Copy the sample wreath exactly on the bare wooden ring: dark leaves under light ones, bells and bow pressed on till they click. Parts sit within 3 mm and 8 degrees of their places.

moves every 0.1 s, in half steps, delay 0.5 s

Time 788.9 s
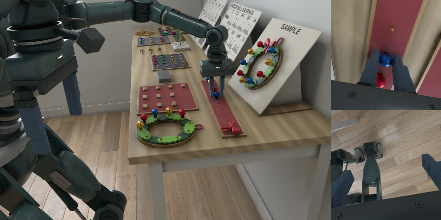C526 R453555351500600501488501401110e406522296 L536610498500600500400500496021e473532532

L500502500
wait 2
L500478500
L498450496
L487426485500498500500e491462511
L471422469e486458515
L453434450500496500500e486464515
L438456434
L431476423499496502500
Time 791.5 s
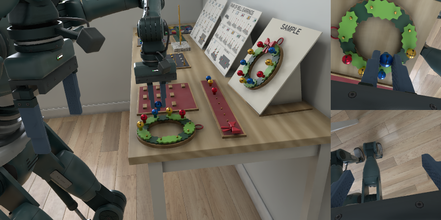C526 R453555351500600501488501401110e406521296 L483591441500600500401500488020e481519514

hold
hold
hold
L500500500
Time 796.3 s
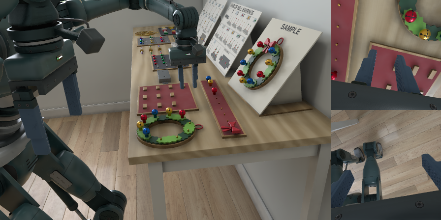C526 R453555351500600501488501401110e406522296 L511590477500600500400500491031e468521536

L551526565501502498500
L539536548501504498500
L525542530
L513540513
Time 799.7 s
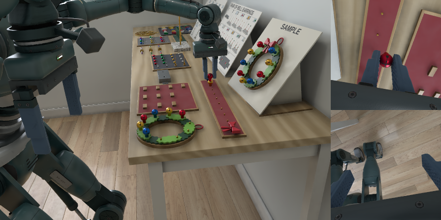C526 R453555351500600501488501401110e406522296 L528591496500600500400500494020e467522538

L446500407499496502500e530488455
L445502409
L445500409500498500500
L443500407500498500500
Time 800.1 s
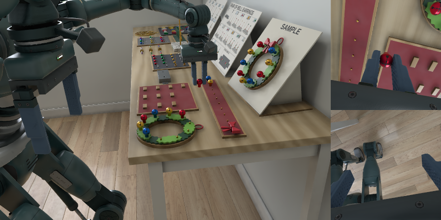C526 R453555351500600501488501401110e406522296 L517590479500600501400500492020e470522535

L445502409500496500500
L445506409e529498427
L448514414497498500500e525498426
L454522426497498500500
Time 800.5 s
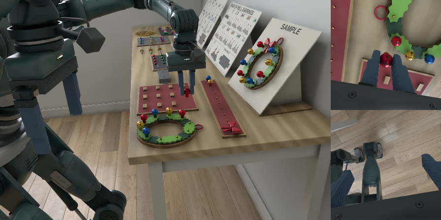C526 R453555351500600501488501401110e406521296 L506590460500600500401500489020e475520526

L466532446
L480538464500498500500
L489538481
L495530494
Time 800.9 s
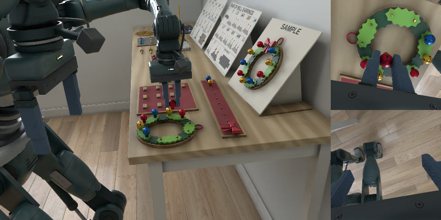C526 R453555351500600501488501401110e406521296 L492591438500600501401500487020e483520508

L500516500
hold
hold
L500500500
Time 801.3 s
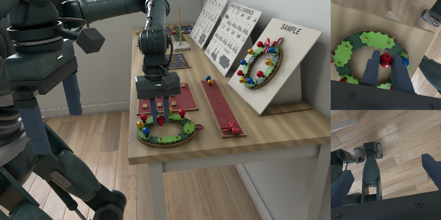C526 R453555351500600501488501401110e406521296 L486598427500600500401500486020e486524499

L500502500
L500512500
L500524500
L500524500
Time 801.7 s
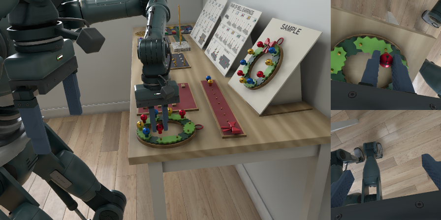C526 R453555351500600501488501401110e406521296 L486601427500600500401500486020e486525499

L500518500
L500514500
L500514500
L500516500
L500522500
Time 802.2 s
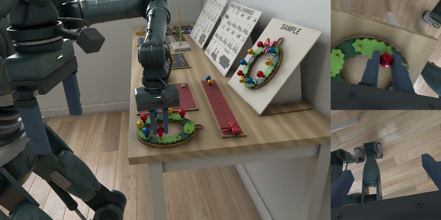C526 R453555351500600501488501401110e406521296 L486604427500600500401500486020e486526499

hold
L500520500499500502500
L500514500
L500506500
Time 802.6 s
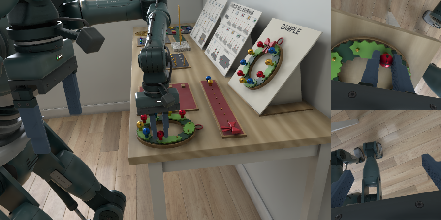C526 R452555351500600501488501401110e406521296 L486606427500600500401500486020e486528498

L500500500
L500496500
hold
hold
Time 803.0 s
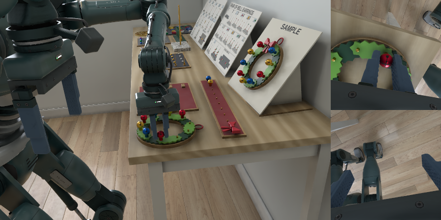C526 R452555351500600501488501401110e406521296 L486607427500600500401500486020e486528498

hold
L500500500
L500502500500500500511
hold
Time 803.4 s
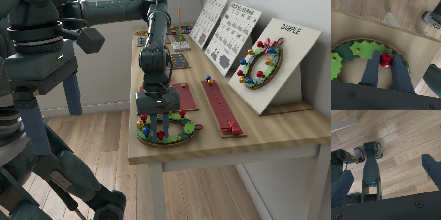C526 R453555351500600501488501401110e406522296 L486606427500600499401500486020e486528499

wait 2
L500496500
L500474500e499480502
L502450504e497464508
L512434524
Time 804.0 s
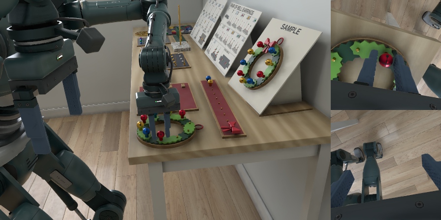C526 R453555351500600501488501401110e406521296 L486606427500600499401500486030e486528499

L523434548500502500500
L535450575
L543472592502502501500
L546488600502504501500
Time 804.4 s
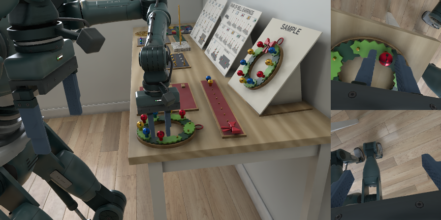C526 R453555351500600501488501401110e406522296 L486603427500600499401499486031e486525500

L548496601e463498580
L547500603e459496575
L548500601501502498500
L548502601501504498500
